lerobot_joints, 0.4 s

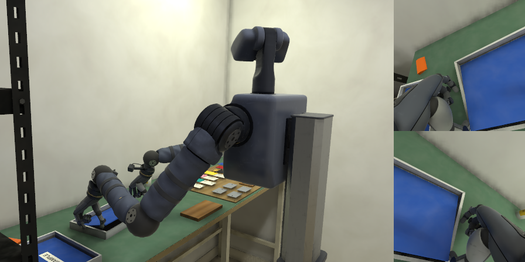R joints 63 8 -83 58 46 -63 61, 632 -10 40, -22 6 -97, 97 -5 -22, 42, tips 14 8 119, 15 86 120, 6 44 74, -10 40 66, -21 39 60. L joints 27 24 -22 85 17 -82 41, 585 264 41, -18 -13 -97, -90 -37 22, 43, tips 14 -7 119, 15 -86 119, 6 -44 74, -10 -40 67, -22 -39 59. Torso joints 827. Base. Camera -377 931 583, 59 -80 -15, -80 -60 3
{"right_j1.pos": 63.3, "right_j2.pos": 8.2, "right_j3.pos": -82.8, "right_j4.pos": 57.9, "right_j5.pos": 45.9, "right_j6.pos": -63.4, "right_j7.pos": 60.9, "right_grip.pos": 44, "right_thumb_x.pos": 14.1, "right_thumb_y.pos": 7.7, "right_thumb_z.pos": 118.6, "right_index_x.pos": 15.0, "right_index_y.pos": 86.4, "right_index_z.pos": 119.5, "right_middle_x.pos": 6.2, "right_middle_y.pos": 43.7, "right_middle_z.pos": 74.4, "right_ring_x.pos": -9.9, "right_ring_y.pos": 40.2, "right_ring_z.pos": 66.3, "right_little_x.pos": -21.4, "right_little_y.pos": 39.1, "right_little_z.pos": 59.9, "left_j1.pos": 27.2, "left_j2.pos": 23.6, "left_j3.pos": -22.0, "left_j4.pos": 84.7, "left_j5.pos": 17.2, "left_j6.pos": -82.2, "left_j7.pos": 41.3, "left_grip.pos": 44, "left_thumb_x.pos": 13.7, "left_thumb_y.pos": -7.4, "left_thumb_z.pos": 119.1, "left_index_x.pos": 15.2, "left_index_y.pos": -86.2, "left_index_z.pos": 119.4, "left_middle_x.pos": 6.1, "left_middle_y.pos": -43.7, "left_middle_z.pos": 74.3, "left_ring_x.pos": -9.9, "left_ring_y.pos": -40.2, "left_ring_z.pos": 66.5, "left_little_x.pos": -21.6, "left_little_y.pos": -39.0, "left_little_z.pos": 59.3, "t1.pos": 826.6, "forward.pos": 0.0, "left.pos": 0.0, "turn_left.pos": 0.0}

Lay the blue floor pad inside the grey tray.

{"right_j1.pos": 62.4, "right_j2.pos": 8.0, "right_j3.pos": -83.3, "right_j4.pos": 57.7, "right_j5.pos": 43.9, "right_j6.pos": -62.0, "right_j7.pos": 62.3, "right_grip.pos": 44, "right_thumb_x.pos": 19.1, "right_thumb_y.pos": 7.3, "right_thumb_z.pos": 118.4, "right_index_x.pos": 14.9, "right_index_y.pos": 86.5, "right_index_z.pos": 119.5, "right_middle_x.pos": 6.2, "right_middle_y.pos": 43.5, "right_middle_z.pos": 74.7, "right_ring_x.pos": -10.7, "right_ring_y.pos": 40.2, "right_ring_z.pos": 66.2, "right_little_x.pos": -21.3, "right_little_y.pos": 39.2, "right_little_z.pos": 60.3, "left_j1.pos": 26.0, "left_j2.pos": 23.4, "left_j3.pos": -22.3, "left_j4.pos": 84.7, "left_j5.pos": 15.6, "left_j6.pos": -80.1, "left_j7.pos": 42.3, "left_grip.pos": 45, "left_thumb_x.pos": 18.2, "left_thumb_y.pos": -6.6, "left_thumb_z.pos": 118.6, "left_index_x.pos": 15.2, "left_index_y.pos": -86.1, "left_index_z.pos": 119.0, "left_middle_x.pos": 6.1, "left_middle_y.pos": -43.7, "left_middle_z.pos": 75.0, "left_ring_x.pos": -10.0, "left_ring_y.pos": -40.0, "left_ring_z.pos": 66.8, "left_little_x.pos": -21.4, "left_little_y.pos": -39.0, "left_little_z.pos": 59.1, "t1.pos": 826.6, "forward.pos": 0.0, "left.pos": 0.0, "turn_left.pos": 0.0}
